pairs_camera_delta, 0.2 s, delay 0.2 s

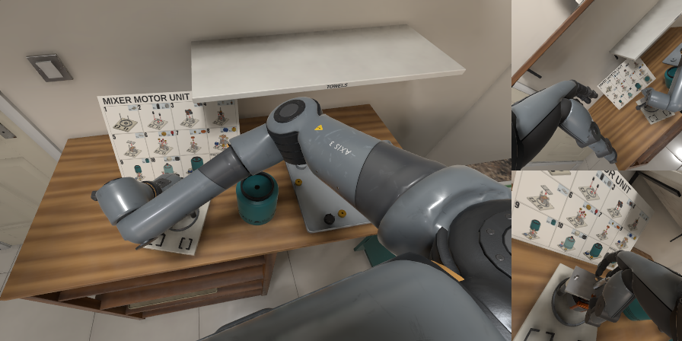R -235 84 658, 0 59 81, 32 -77 56, 28, tips 17 17 108, 27 77 110, 6 45 63, -14 43 56. L -423 -47 164, -1 60 80, -1 80 -60, 96, tips 17 13 122, 29 -106 123, 6 -107 125, -18 -107 121. Base. Head -20 54. Camera 1591, 0 -59 -80

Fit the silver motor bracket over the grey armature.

R: position x=-1 y=+2 z=+3 rotation rx=+0.0 ry=-0.4 rz=-0.5 grip=-15 thumb thumb_x=+4 thumb_y=+12 thumb_z=-3 index index_x=-1 index_y=-14 index_z=-5 middle middle_x=+0 middle_y=+0 middle_z=+0 ring ring_x=+0 ring_y=+0 ring_z=+0 | L: position x=-1 y=+0 z=+1 | base forward=+0 left=+0 turn_left=+0.0
